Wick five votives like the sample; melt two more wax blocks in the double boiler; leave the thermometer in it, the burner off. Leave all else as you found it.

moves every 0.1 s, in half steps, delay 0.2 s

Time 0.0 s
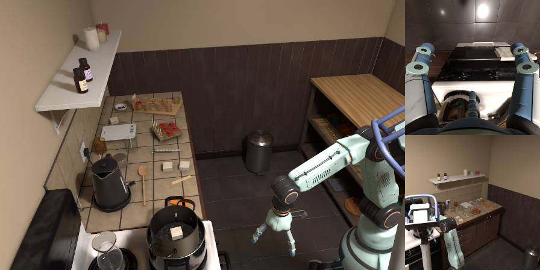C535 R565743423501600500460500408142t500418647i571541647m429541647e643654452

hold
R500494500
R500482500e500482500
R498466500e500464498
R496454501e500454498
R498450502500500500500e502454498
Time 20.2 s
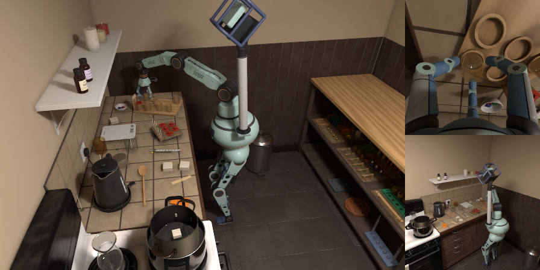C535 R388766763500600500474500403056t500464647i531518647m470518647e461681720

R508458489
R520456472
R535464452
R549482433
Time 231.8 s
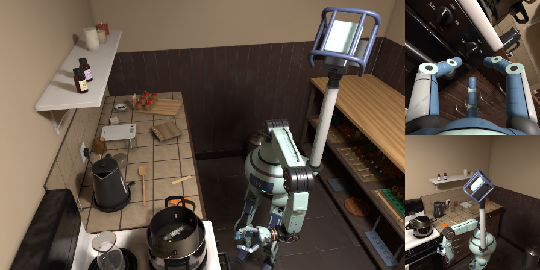C535 R536799463401500486487466593046t500469646i527516646m474515646e594712470

hold
hold
hold
hold
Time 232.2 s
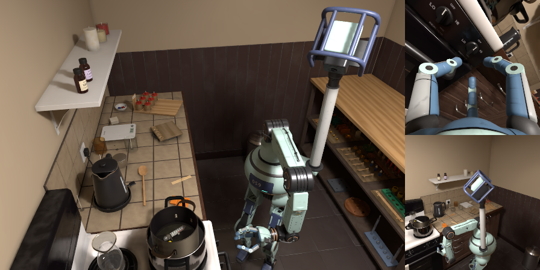C535 R536799463401500486487466593046t500469646i527516646m474515646e594712470

hold
hold
hold
hold
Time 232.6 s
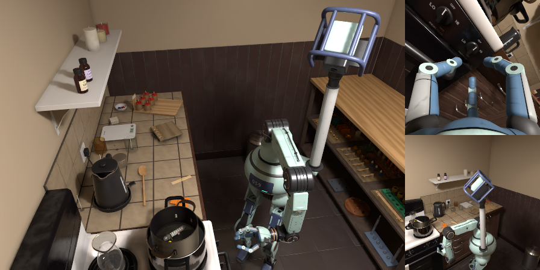C535 R536799463401500486487466593046t500469646i527516646m474515646e594712470

hold
hold
hold
hold
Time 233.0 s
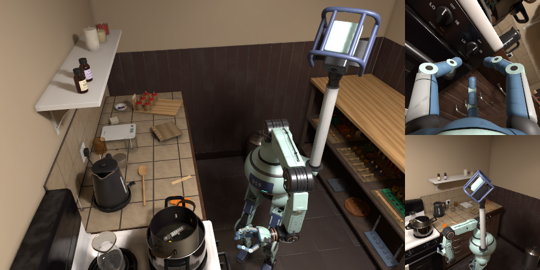C535 R536799463401500486487466593046t500469646i527516646m474515646e594712470

hold
hold
hold
hold
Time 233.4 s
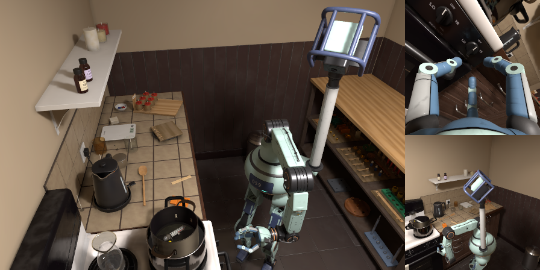C535 R536799463401500486487466593046t500469646i527516646m474515646e594712470

done
